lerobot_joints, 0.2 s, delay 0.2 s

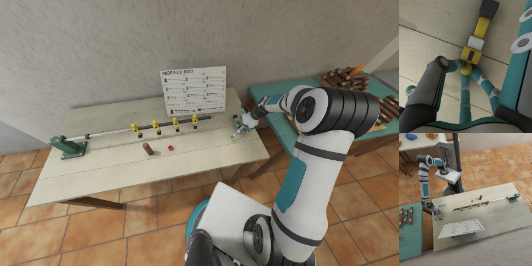R joints -16 38 99 25 42 84, 586 227 841, -2 29 -96, 6 -95 -29, 20, tips 0 -19 147, 113 -37 129, 11 15 147, -10 14 147, -111 -36 131. Torso joints 630. Base. Camera 4 222 1563, 48 26 -84, 48 -88 0
{"j1.pos": -16.0, "j2.pos": 37.8, "j3.pos": 99.2, "j4.pos": 25.3, "j5.pos": 42.2, "j6.pos": 83.6, "grip.pos": 13, "thumb_x.pos": 0.0, "thumb_y.pos": -18.5, "thumb_z.pos": 147.1, "index_x.pos": 113.2, "index_y.pos": -36.9, "index_z.pos": 128.7, "middle_x.pos": 10.5, "middle_y.pos": 15.0, "middle_z.pos": 147.4, "ring_x.pos": -10.1, "ring_y.pos": 13.6, "ring_z.pos": 146.9, "little_x.pos": -110.9, "little_y.pos": -36.1, "little_z.pos": 131.0, "t1.pos": 630.3, "forward.pos": 0.0, "left.pos": 0.0, "turn_left.pos": 0.0}

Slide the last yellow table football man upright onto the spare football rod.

{"j1.pos": -17.3, "j2.pos": 36.1, "j3.pos": 99.5, "j4.pos": 20.9, "j5.pos": 42.1, "j6.pos": 84.4, "grip.pos": 1, "thumb_x.pos": 0.0, "thumb_y.pos": 3.7, "thumb_z.pos": 134.1, "index_x.pos": 103.7, "index_y.pos": -33.8, "index_z.pos": 136.9, "middle_x.pos": -1.6, "middle_y.pos": -2.7, "middle_z.pos": 135.4, "ring_x.pos": 0.5, "ring_y.pos": -0.1, "ring_z.pos": 136.3, "little_x.pos": -101.9, "little_y.pos": -33.3, "little_z.pos": 138.5, "t1.pos": 630.3, "forward.pos": 0.1, "left.pos": -0.1, "turn_left.pos": 0.0}
